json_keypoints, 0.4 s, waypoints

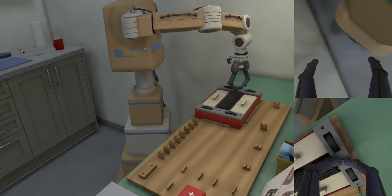R 477 -142 889, 0 1 -100, 89 45 0, 3, tips 0 -10 130, 0 9 131. L 48 334 463, 9 0 -100, -76 -65 -7, 126, tips 0 75 146, 0 -74 147. Base. Camera 193 -1277 1409, -13 89 -43, 99 10 -9
{"right": {"points": [476.8, -142.5, 1008.5, 467.0, -146.9, 888.5, 487.2, -136.7, 888.6], "thumb": [0.0, -10.0, 130.3], "index": [0.0, 9.2, 131.4]}, "left": {"points": [37.2, 333.7, 582.6, -7.9, 286.3, 458.3, 103.2, 380.8, 467.9], "thumb": [0.0, 74.5, 146.0], "index": [0.0, -74.1, 146.5]}, "base": [0.0, 0.0, 0.000]}

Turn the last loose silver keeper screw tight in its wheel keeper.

{"right": {"points": [476.6, -144.1, 1007.3, 466.6, -143.7, 887.3, 486.6, -144.5, 887.3], "thumb": [0.0, 4.7, 119.2], "index": [0.0, -13.1, 115.8]}, "left": {"points": [36.6, 333.2, 582.4, -8.7, 285.9, 458.1, 102.3, 380.3, 467.5], "thumb": [0.0, 74.6, 146.0]}}
